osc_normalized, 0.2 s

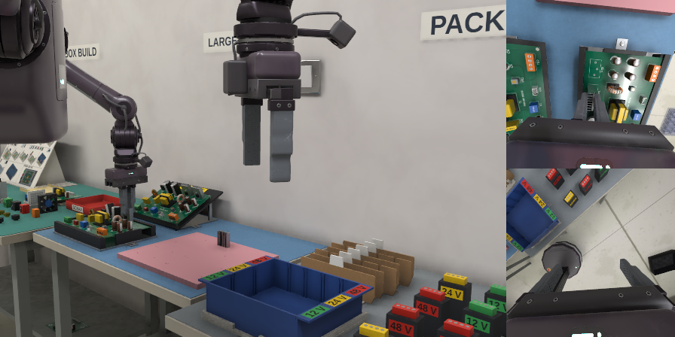R 389 -423 322, 0 0 -100, 0 -100 0, 110. L 244 510 59, 0 0 -100, -84 -54 0, 11. Base. Camera 230 -999 409, 24 96 -16, 97 -24 0

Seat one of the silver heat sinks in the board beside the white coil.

[0.000, 0.000, 0.000, 0.000, 0.000, 0.000, -1.00, -0.006, 0.006, -0.007, 0.000, 0.000, 0.000, 0.86, 0.000, 0.000, 0.000]
